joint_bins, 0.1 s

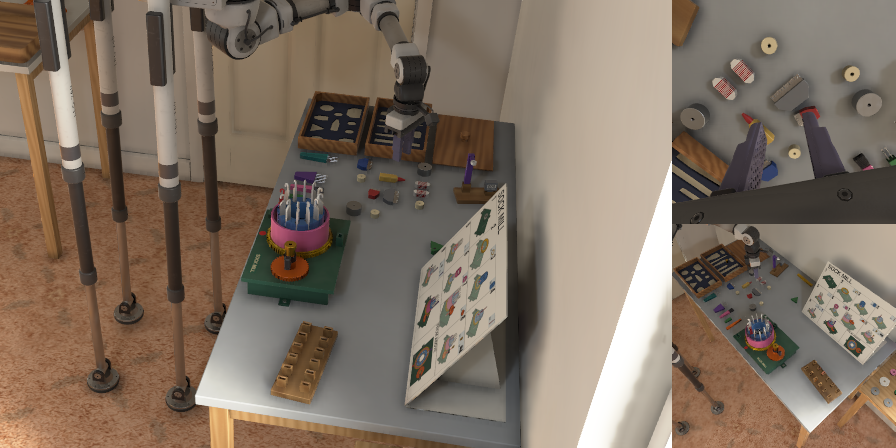R joints -46 98 96 115 85 81 140, 682 -81 140, 0 0 -100, -47 -88 0, 34. Torso joints 666. Base. Camera 750 -1936 1272, -9 80 -59, 99 16 5

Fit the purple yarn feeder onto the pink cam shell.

128 128 128 128 128 128 128 79 128 129 132 128
